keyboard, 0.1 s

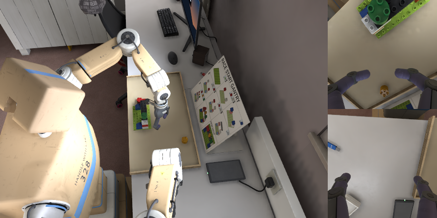R 20 957 301, 0 100 0, -12 0 99, 126, tips 0 -74 146, 0 74 147. L -16 1016 675, 1 100 -1, 46 1 89, 44, tips 0 31 130, 0 -30 130. Base. Camera 1110, 0 80 60, 100 1 0

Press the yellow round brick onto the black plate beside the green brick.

L> d19 f6 s9 e1
